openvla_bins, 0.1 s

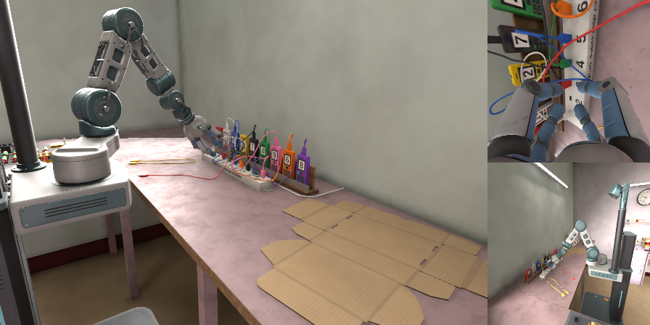R -124 -64 1318, 53 61 59, -85 33 42, 35, tips 0 -27 158, 34 0 159, 0 27 158, -26 0 158. Base. Camera 416, 1 -95 -30

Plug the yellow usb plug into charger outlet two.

116 121 126 125 129 131 51 128 128 128 128 128 128 128 128 128 128 128 128 128 128 128
